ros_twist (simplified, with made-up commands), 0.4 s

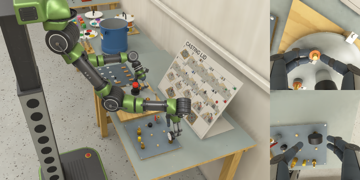R 562 -418 928, 0 0 -100, 2 -100 0, 63, tips 0 -41 145, 12 40 147, -12 40 146. L 570 64 870, 2 -4 -100, 38 -92 5, 23, tips 0 20 129, 12 -20 131, -12 -20 131. Base. Camera -10 -1317 1987, 29 74 -60, 93 -36 1

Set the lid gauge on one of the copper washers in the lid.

right_twist: {linear: {x: -0.004, y: 0.000, z: -0.030}, angular: {x: 0.00, y: 0.00, z: -0.03}}
right_gripper: {position: 0.064}
right_thumb: {thumb_x: 0.000, thumb_y: 0.000, thumb_z: 0.000}
right_index: {index_x: 0.000, index_y: 0.000, index_z: 0.000}
right_middle: {middle_x: 0.000, middle_y: 0.000, middle_z: 0.000}
left_twist: {linear: {x: 0.000, y: 0.000, z: 0.034}, angular: {x: 0.00, y: 0.00, z: 0.00}}
left_gripper: {position: 0.026}
left_thumb: {thumb_x: 0.000, thumb_y: 0.000, thumb_z: 0.000}
left_index: {index_x: 0.000, index_y: 0.000, index_z: 0.000}
left_middle: {middle_x: 0.000, middle_y: 0.000, middle_z: 0.000}
cmd_vel: {linear: {x: 0.000, y: 0.000}, angular: {z: 0.000}}
